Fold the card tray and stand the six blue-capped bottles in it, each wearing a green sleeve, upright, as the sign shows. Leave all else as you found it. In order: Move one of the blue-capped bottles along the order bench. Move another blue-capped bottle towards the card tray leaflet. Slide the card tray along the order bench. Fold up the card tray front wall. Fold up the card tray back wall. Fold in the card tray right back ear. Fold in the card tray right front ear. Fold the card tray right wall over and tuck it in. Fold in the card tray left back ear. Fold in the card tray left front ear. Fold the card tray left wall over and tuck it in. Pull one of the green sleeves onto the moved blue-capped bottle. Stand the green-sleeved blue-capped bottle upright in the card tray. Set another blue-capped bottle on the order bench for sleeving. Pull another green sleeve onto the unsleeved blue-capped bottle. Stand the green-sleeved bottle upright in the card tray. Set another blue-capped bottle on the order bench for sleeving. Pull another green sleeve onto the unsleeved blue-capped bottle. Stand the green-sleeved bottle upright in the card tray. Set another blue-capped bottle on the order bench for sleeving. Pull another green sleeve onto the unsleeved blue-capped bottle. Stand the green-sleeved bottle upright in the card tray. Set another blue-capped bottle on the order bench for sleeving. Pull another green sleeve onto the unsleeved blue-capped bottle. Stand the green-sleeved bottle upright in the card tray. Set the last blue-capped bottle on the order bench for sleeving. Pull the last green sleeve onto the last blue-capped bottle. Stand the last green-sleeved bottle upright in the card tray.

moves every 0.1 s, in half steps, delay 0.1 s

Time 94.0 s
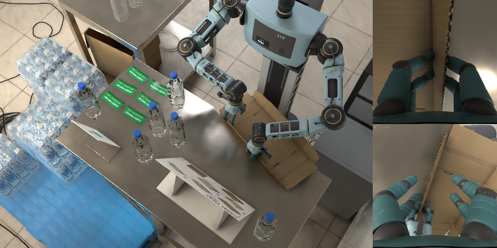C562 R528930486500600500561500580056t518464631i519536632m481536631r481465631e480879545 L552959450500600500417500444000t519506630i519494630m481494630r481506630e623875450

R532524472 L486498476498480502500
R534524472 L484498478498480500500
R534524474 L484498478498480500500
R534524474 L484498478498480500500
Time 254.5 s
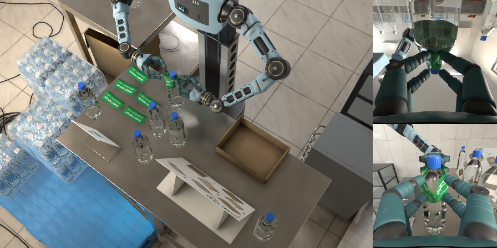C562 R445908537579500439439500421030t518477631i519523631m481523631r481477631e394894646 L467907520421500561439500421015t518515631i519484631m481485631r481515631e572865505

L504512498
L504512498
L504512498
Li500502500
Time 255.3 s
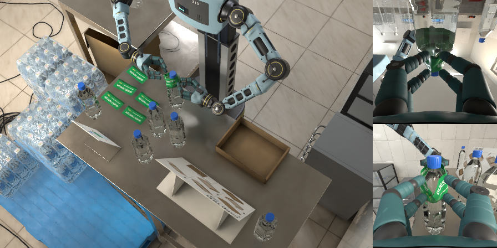C562 R445908537579500439439500421030t518477631i519523631m481523631r481477631e394894646 L469910519421500561439500421015t518515631i519485631m481485631r481515631e572866505

L506496498
L510490496
L506482498
L498476506
L490470512i500499500
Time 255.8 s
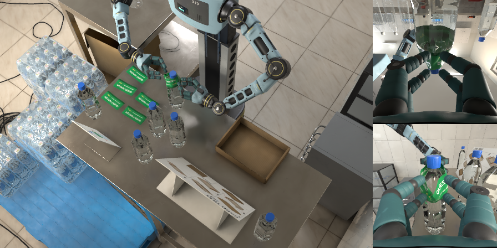C562 R445908537579500439439500421030t518477631i519523631m481523631r481477631e394894646 L469908518421500561439500421013t518515631i519486631m481485631r481515631e573865505

L484470516
L484476516
L484486514
L484494514
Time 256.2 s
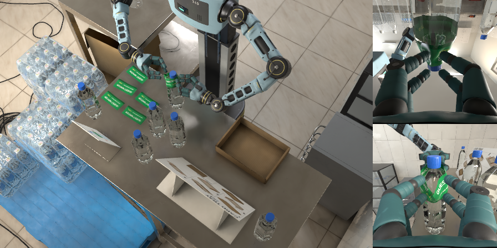C562 R445908537579500439439500421030t518477631i519523631m481523631r481477631e394894646 L467904520421500561439500421014t518515631i519485631m481485631r481515631e573864505

L486496514
L490498512
hold
hold
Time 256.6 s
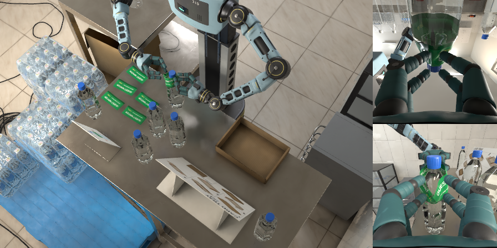C562 R445908537579500439439500421030t518477631i519523631m481523631r481477631e394893646 L465904521421500561439500421014t518515631i519485631m481485631r481515631e573865505

hold
hold
L500504500
L502508500
L504510498
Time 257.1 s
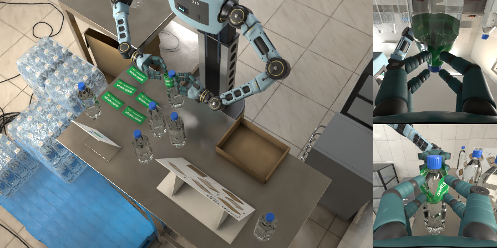C562 R445908537579500439439500421030t518477631i519523631m481523631r481477631e394894646 L465904521421500561439500421014t518515631i519485631m481485631r481515631e572865505

L506512498
L506512498i500501500
L506512498
L506512498
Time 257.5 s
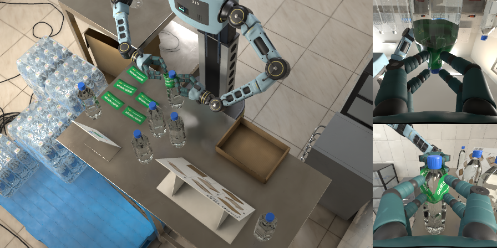C562 R445908537579500439439500421030t518477631i519523631m481523631r481477631e394894646 L466906520421500561439500421016t518515631i519484631m481485631r481515631e572866505

L504512500
L502510500t501499500
Li500502499
Li500503499
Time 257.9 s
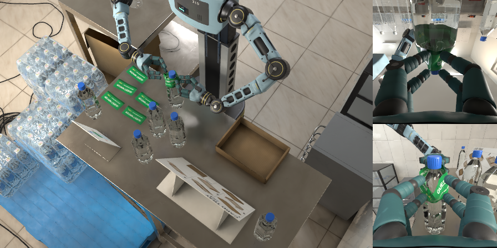C562 R445908537579500439439500421030t518477631i519523631m481523631r481477631e394894646 L467908520421500561439500421016t519516631i519484631m481485631r481515631e572866505

hold
hold
R496516504504500504500t500504500i500496500m500496500r500505500 L508500498
R494532506508500510500 L516496494
R490546508512500516500t500504500i500496500m500496500r500505500 L514492496
